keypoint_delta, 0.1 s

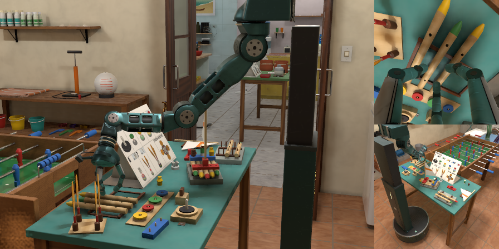R -292 595 1497, 0 100 -2, 30 2 95, 43, tips 0 -30 152, 25 15 153, -26 15 152. Base. Camera 668, 0 23 97, 100 1 0

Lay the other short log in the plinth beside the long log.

R500520499502500507499498498t500499500i500500500m500500500 B500500500
